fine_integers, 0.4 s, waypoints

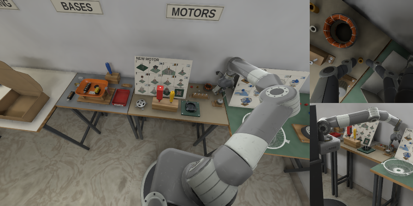R 752 -174 29, 2 -3 -100, 61 -79 4, 25, tips 0 -26 176, 30 125 156, 0 23 178, -30 122 159. Base. Camera 9 175 808, 54 14 -83, 26 -97 0
75163,-17365,2880,29395,9988,165,2544,0,-2580,17572,3034,12505,15648,0,2294,17806,-3034,12231,15917,0,0,0

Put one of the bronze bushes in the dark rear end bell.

75153,-17293,2387,29389,9987,199,2321,0,-2324,17575,3034,12513,15639,0,2061,17811,-3034,12539,15617,-1,0,0
